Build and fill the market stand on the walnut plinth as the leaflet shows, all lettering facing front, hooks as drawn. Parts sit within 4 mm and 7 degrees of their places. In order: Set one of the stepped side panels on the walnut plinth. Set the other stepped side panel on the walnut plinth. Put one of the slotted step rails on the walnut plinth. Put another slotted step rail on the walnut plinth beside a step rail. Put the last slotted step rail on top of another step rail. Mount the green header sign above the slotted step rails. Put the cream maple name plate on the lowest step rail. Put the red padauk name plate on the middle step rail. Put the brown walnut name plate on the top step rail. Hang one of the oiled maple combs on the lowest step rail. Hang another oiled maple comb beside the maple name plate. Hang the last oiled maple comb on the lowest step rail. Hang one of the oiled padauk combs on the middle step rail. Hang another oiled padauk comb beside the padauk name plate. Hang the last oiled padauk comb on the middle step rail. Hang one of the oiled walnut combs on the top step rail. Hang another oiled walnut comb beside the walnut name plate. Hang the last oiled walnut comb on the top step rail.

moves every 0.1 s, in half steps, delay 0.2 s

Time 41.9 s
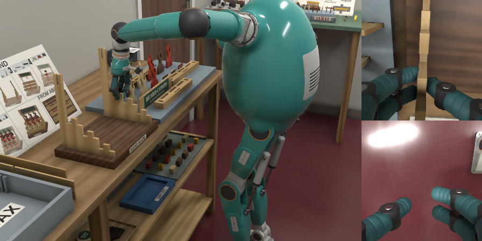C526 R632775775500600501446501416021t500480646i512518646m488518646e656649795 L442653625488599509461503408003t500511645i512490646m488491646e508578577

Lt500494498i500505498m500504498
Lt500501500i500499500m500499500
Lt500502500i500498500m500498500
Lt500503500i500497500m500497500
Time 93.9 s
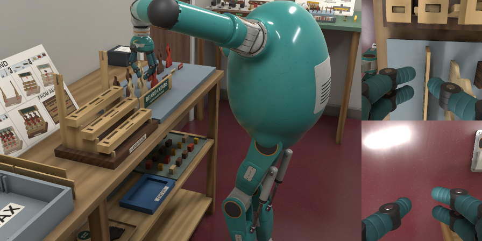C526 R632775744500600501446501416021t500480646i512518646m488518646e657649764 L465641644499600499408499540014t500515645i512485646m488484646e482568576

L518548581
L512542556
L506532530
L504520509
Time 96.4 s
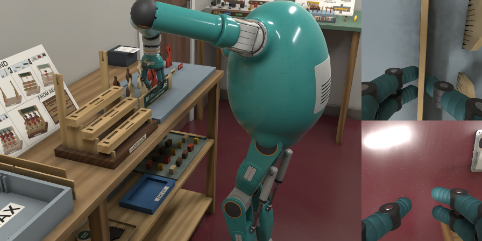C526 R632775744500600501446501416021t500480646i512518646m488518646e657649764 L470662665500600500408500540004t500510646i512490647m488490647e471574596

L500498500t500476486i500519491m500516492
L500484500t500477487e504486498
L499466498m500516492
L492446492
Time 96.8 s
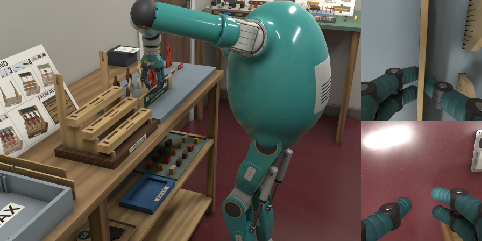C526 R632775744500600501446501416021t500480646i512518646m488518646e657649764 L470662665500600500408500540000t500508645i512491647m488491646e472573596

L486428482
L480414472499500498500
L476406469
L474402468
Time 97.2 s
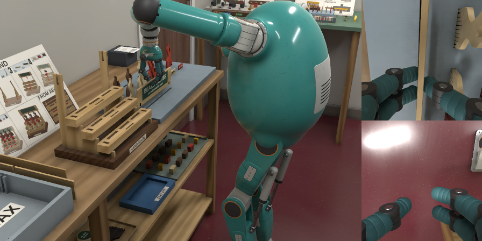C526 R632775744499600501446501416021t500480646i512518646m488518646e657649764 L468649662500600501408499540000t500508645i512491647m488491646e475568590

L473402466e527472467
L471402460
L466406455
L460414450497500499500
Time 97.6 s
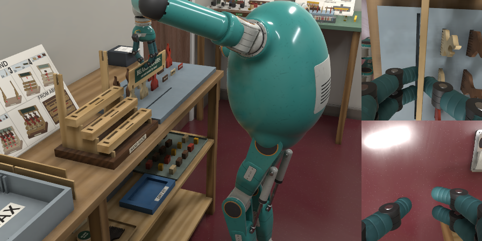C526 R632775744500600501446501416021t500480646i512518646m488518646e657649764 L463628655500600501408500540000t500508645i512491647m488491646e481563581

L456420445
L453426439
L448434433
L444444428497500499500
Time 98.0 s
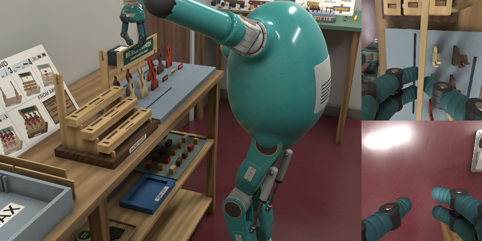C526 R632775744500600501446501416021t500480646i512518646m488518646e657649764 L454609643501600500408501540000t500508645i512491647m488491646e485561576

L441452425
L437460422e505494496
L437464420
L439466419498500501500
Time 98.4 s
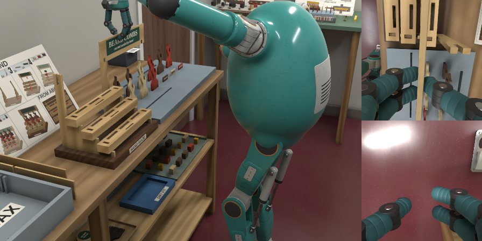C526 R632775744500600501446501416021t500480646i512518646m488518646e657649764 L441597627502600499408502540000t500508645i512491647m488491646e487561573

L437468420
L435468421
L436470423496498502500
L446486432496498500500
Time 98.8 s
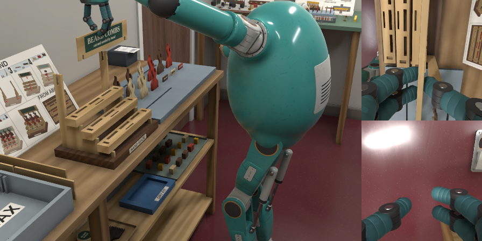C526 R632775744500600501446501416021t500480646i512518646m488518646e657649764 L427589609502600499408502540000t500508645i512491647m488491646e485561577

L458506446
L474522469t500478488m500517491
L490528491
L497518499
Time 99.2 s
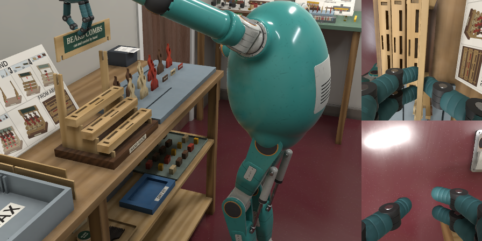C526 R632775744500600501446501416021t500480646i512518646m488518646e657649764 L417588595503600498408503539000t500508645i512491647m488491646e482561583

hold
hold
hold
hold
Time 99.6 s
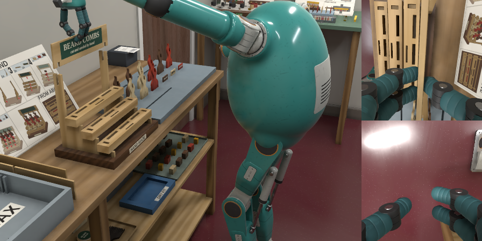C526 R632775744500600501446501416021t500480646i512518646m488518646e657649764 L416591595502600497408503539000t500508645i512491647m488491646e482562581

L498502501
L497502503
hold
hold
hold
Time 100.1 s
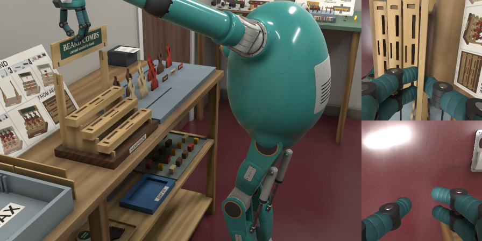C526 R632775744500600501446501416021t500480646i512518646m488518646e657649764 L416592595502600497408503539000t500508645i512491647m488491646e482562582

L499506498
L497512499502500499500
L497514499
L499512498
L500510500
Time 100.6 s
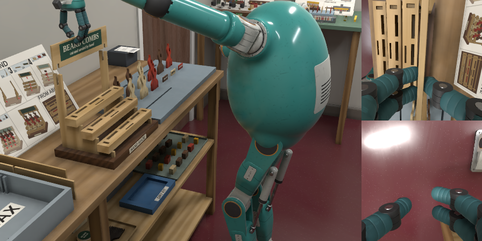C526 R632775744500600501446501416021t500480646i512518646m488518646e657649764 L415593595503600498408503539000t500508645i512491647m488491646e481563581

L500508500
L498506501
hold
L500500500500498500500
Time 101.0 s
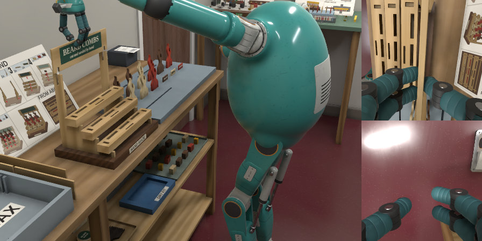C526 R632775744500600501446501416021t500480646i512518646m488518646e657649764 L415595595503600498408503539000t500508645i512491647m488491646e482564580

L500502500500496500500
L502502499
L502504499502500499500
L499502498502502499500
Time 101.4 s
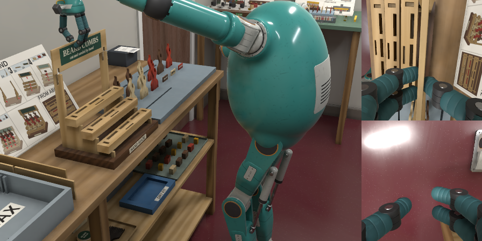C526 R632775744500600501446501416021t500480646i512518646m488518646e657649764 L415596595503600498407503537000t500508645i512491647m488491646e482564580

L496502500
L496502502502504499500
L496504502
L500504500
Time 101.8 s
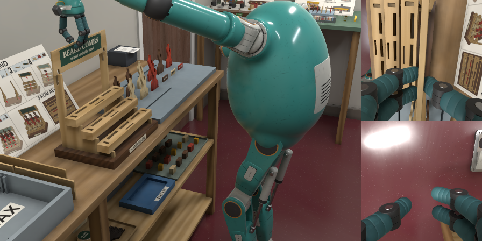C526 R632775744500600501446501416021t500480646i512518646m488518646e657649764 L415597595503600499408503539000t500508645i512491647m488491646e481564580

L502506499502498499500
hold
hold
hold
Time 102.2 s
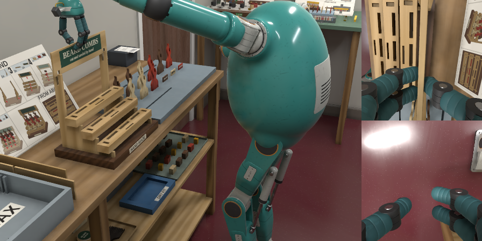C526 R632775744500600501446501416021t500480646i512518646m488518646e657649764 L415598595504600500408503539000t500508645i512491647m488491646e481565580

L502512499501500502500
L501524497499500503500e509504481
L500526494e509502485
L498522494499502503500
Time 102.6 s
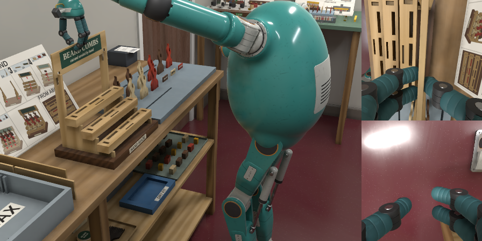C526 R632775744500600501446501416021t500480646i512518646m488518646e657649764 L415600595503600500408503539000t500508645i512491647m488491646e482565578

L497516497
L499510498
L500504500
L501502502
